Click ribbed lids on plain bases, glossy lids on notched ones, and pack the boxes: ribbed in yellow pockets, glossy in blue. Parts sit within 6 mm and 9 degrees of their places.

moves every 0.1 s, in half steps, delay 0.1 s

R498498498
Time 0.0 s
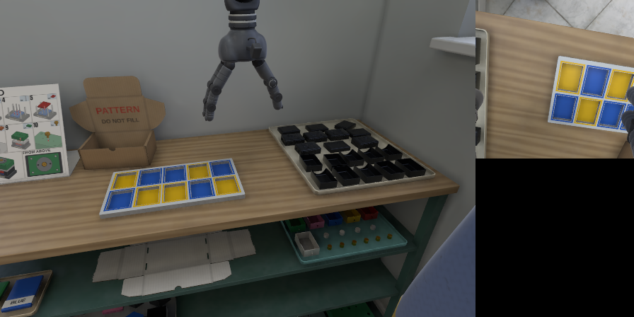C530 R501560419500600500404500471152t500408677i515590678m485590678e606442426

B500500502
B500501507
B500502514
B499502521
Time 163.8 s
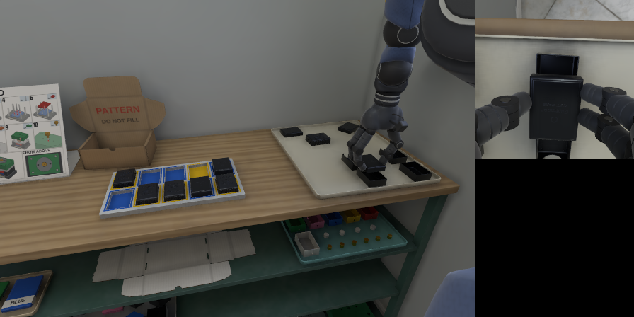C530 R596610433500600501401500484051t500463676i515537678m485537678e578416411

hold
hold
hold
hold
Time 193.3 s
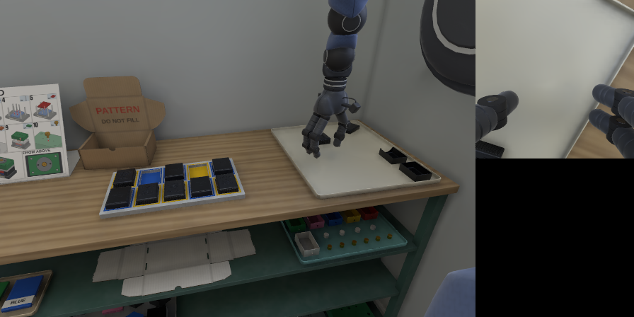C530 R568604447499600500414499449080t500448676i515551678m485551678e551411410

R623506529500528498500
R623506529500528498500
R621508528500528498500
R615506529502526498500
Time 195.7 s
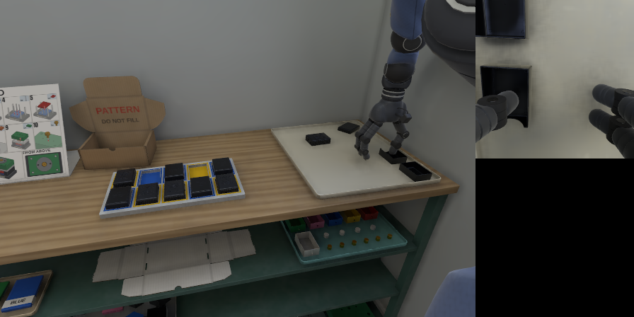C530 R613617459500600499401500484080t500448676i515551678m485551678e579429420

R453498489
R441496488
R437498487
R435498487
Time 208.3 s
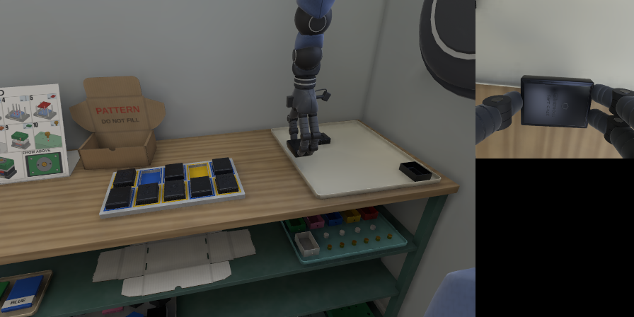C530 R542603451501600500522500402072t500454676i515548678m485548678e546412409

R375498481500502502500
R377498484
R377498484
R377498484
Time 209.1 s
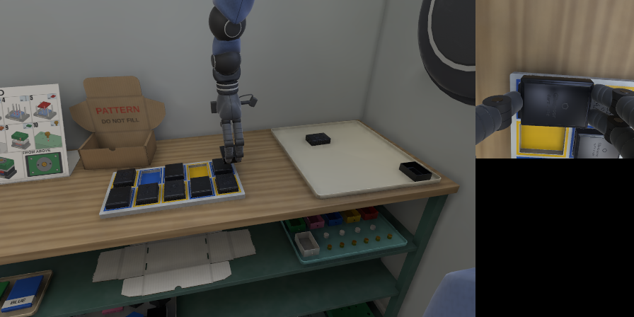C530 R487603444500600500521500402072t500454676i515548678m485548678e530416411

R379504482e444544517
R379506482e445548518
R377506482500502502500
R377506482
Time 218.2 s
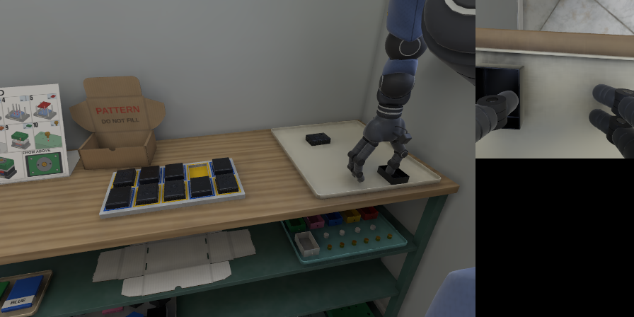C530 R597617429501600500402501482081t500448676i515551678m485551678e581421415

R494464499
R498452510e456474487
R495452517e438476492
R493468513e462488496
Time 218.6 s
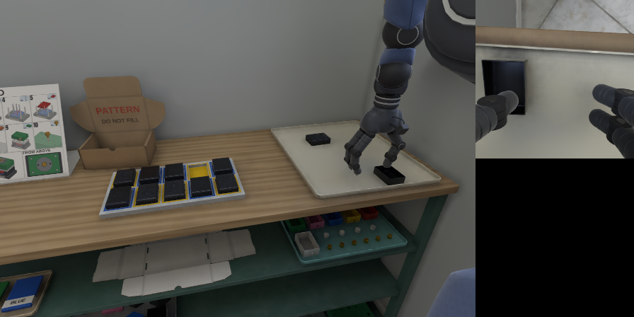C530 R595609430501600500402501482081t500448676i515551678m485551678e576416411

hold
hold
hold
hold
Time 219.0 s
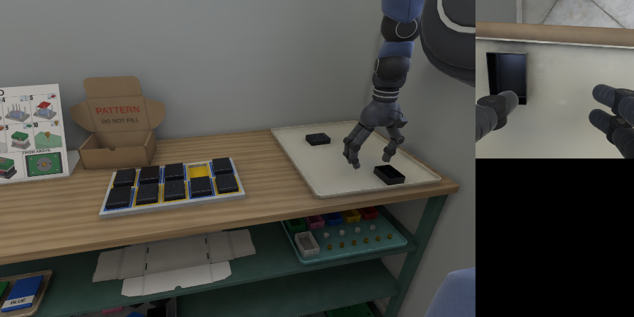C530 R594607432500600500402500482081t500448676i515551678m485551678e571413410

hold
R489494526t500498500i500502500m500502500
R478490557
R471488584500498500500
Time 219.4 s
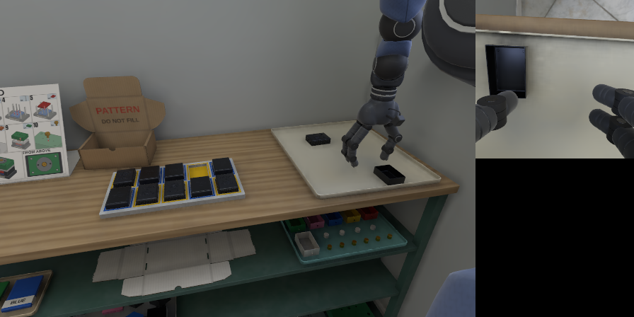C530 R593607436500600500402500482082t500447676i515552678m485552678e571413410

R465488603
R461490613500498500500
R461490615500498500500
R461492615502496500500
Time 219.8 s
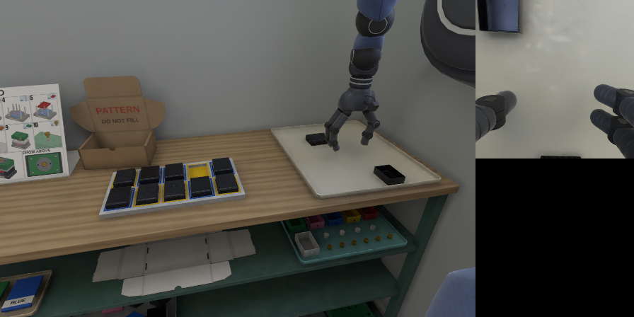C530 R585605458500600499402500480084t500446676i515553678m485553678e566416413

R461496615
R463500613502498500500
R464502607502498500500
R470502588
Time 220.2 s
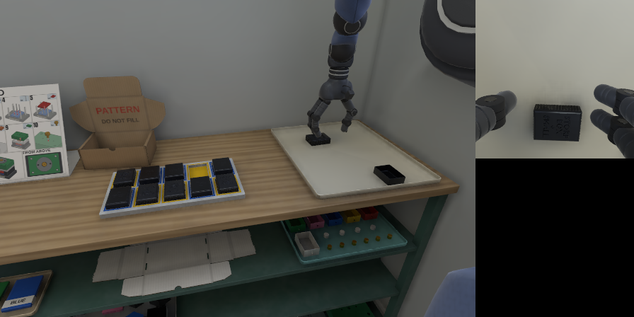C530 R577605484500600499402500478084t500446676i515553678m485553678e563423418

R477500565
R487498532
R495496507502498500500
hold
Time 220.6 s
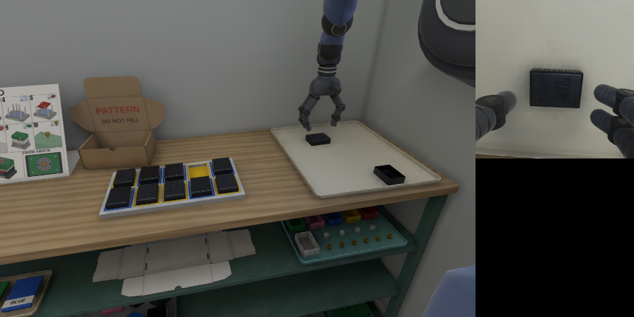C530 R573606496500600499402500478084t500446676i515553678m485553678e562429423

hold
R500528498
R498554500e487556532
R496554499e486554530
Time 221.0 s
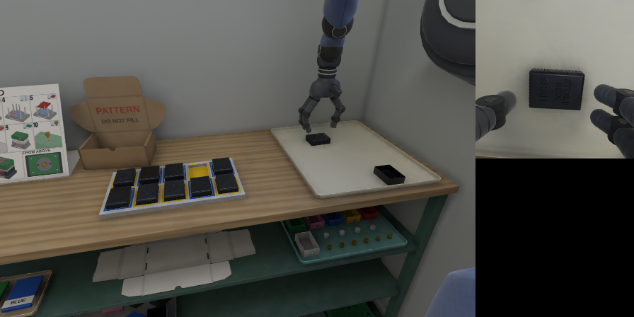C530 R573609496500600500403500477084t500446676i515553678m485553678e562431424

R500534498502500498500e494538521
R501518496
R501508496
R498502498
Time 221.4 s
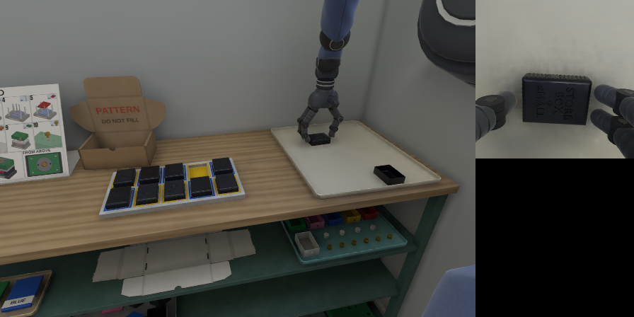C530 R573617496500600500403500477084t500446676i515553678m485553678e561437427

R498500498
hold
hold
Rt500504500i500496500m500496500
R500498498t500505500i500495500m500495500
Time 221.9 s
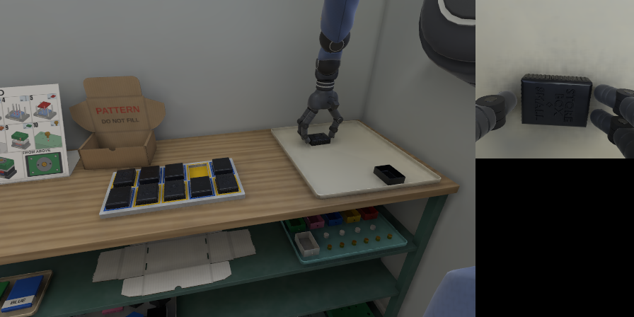C530 R573618496500600501403500477084t500446676i515553678m485553678e561438428

Rt500505500i500495500m500495500
R498500498t500505500i500495500m500495500
R498498498t500500501i500495500m500495500
R498494498t500505500i500497500m500497500
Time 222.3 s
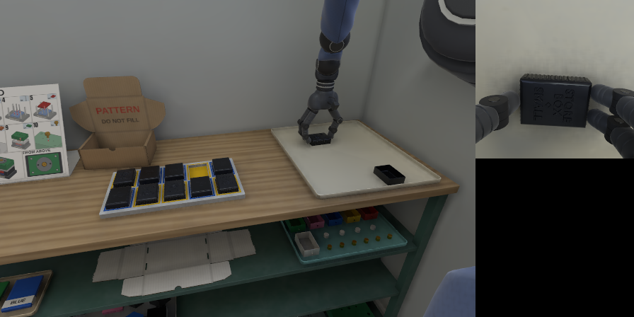C530 R573618496500600501403500477075t500450677i515548678m485548678e561439428

R498484498t500515498i500490499m500490499
R500472498t500526495i500483498m500483498
R500462498t500528494i500480497m500480497
R501456494500496500500t500528494i500478497m500478497
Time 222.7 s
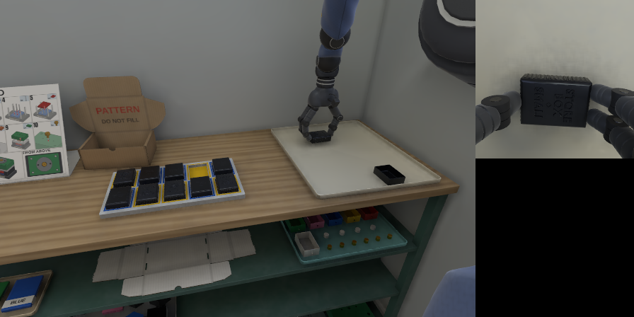C530 R573615496500600501403500477072t500452676i515547678m485547678e561436427

R509454477500482500500
R519456455500466500500
R533466429498450500500
R543478409498438500500
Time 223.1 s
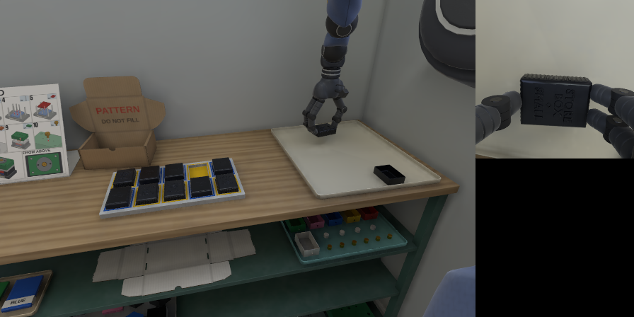C530 R576606490500600501408501460072t500453676i515547678m485547678e559428422

R549490400500434500500
R549498398500434500500e466496495
R549502398498434500500
R549504396498434500500
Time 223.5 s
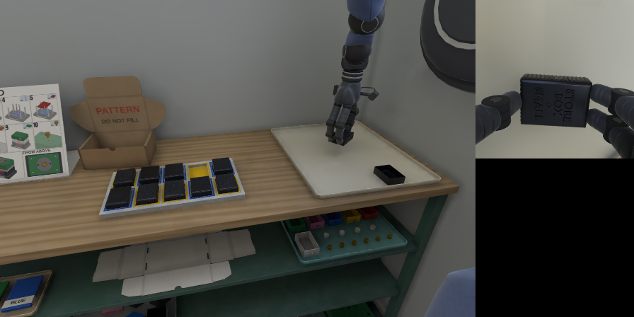C530 R586604468500600501438501421072t500453676i515547678m485547678e553422418

R551506396498434500500
R549510398498434500500
R549510400498434500500
R546510403500438500500
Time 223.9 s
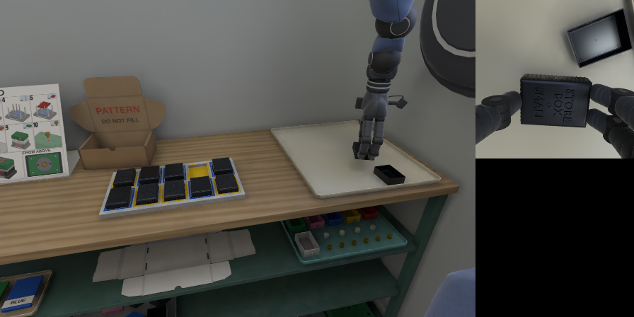C530 R597607446500600501484501401072t500453676i515547678m485547678e549423418

R539508418500448500500
R529506438498460500500
R514502468498478498500
R504500489
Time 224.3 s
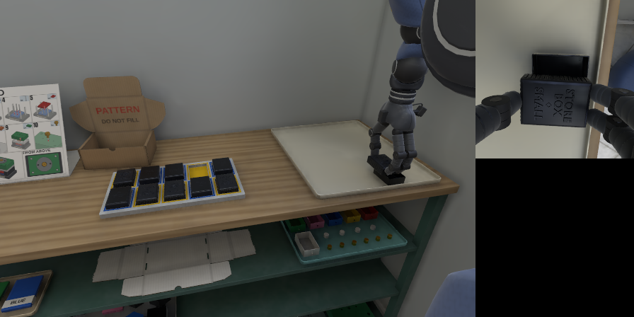C530 R605609431500600501519501402072t500453676i515547678m485547678e548427421

hold
hold
R509498496510500492500
R520502492518502483500
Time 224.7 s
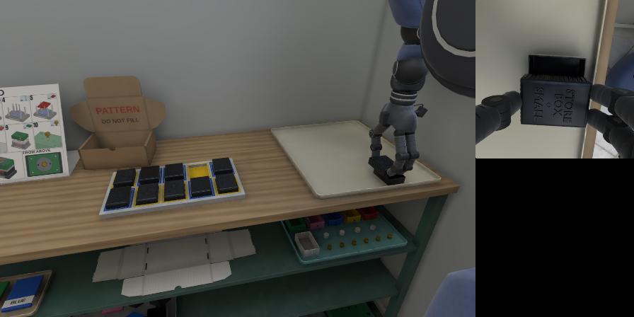C530 R605609431501600501520501402072t500453676i515547678m485547678e548428421

R518504489518502483500
R511504494513500488500
R507506497507500493500
R502508498
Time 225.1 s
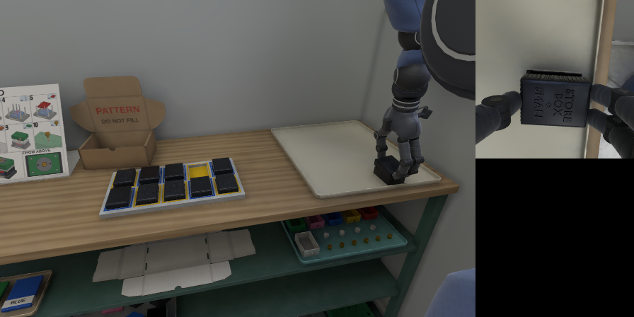C530 R609610430511599512520510403072t500453676i515547678m485547678e544430422

R504504499
R510500500
R510498500500500502500
R504498499499500506500
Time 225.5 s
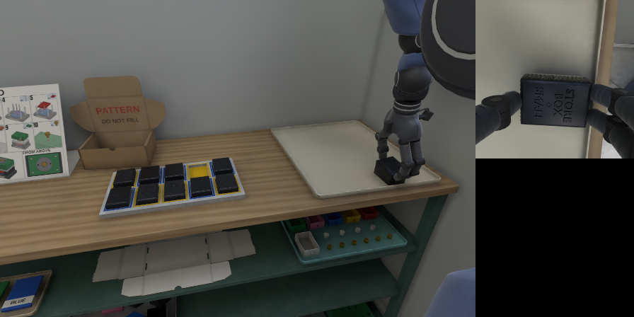C530 R611612430512598513520510403072t500453676i515547678m485547678e545431423

R502498498499500506500
R502498498499498506500
R502498498499498506500
R500496502499498506500e542488496
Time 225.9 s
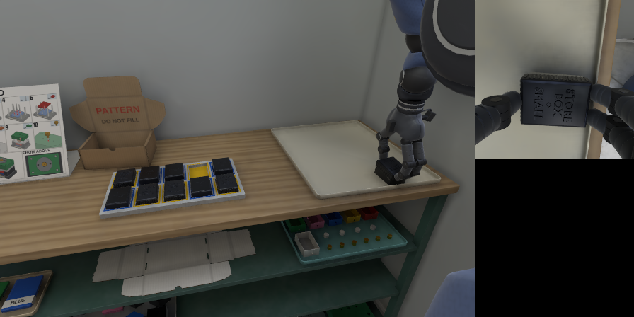C530 R611612430507599512520510403072t500453676i515547678m485547678e548432424

R492494509501498506500e591458475
R496492509501498506500e627442458
R502496502499498506500e645450449
R507498493499500506500e651466447
